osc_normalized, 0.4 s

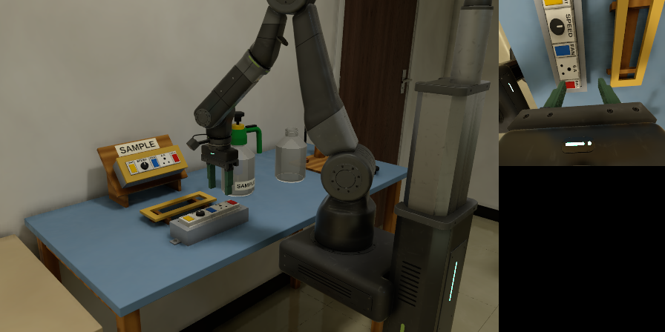R 416 106 100, 0 0 -100, 100 1 0, 62. Base. Camera -470 839 548, 68 -66 -32, -69 -72 1

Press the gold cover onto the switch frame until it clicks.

[0.482, 0.247, 0.075, 0.000, 0.000, 0.000, -0.83, 0.000, 0.000, 0.000]
